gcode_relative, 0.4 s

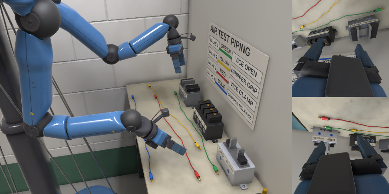R 450 -283 126, 70 1 -71, -22 95 -20, 94. L 643 112 261, 17 -16 -97, 57 82 -4, 94. Base. Camera 171 -955 770, 22 83 -51, 96 -28 -5

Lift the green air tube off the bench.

M100 (base) 7.3 -0.9 -0.2
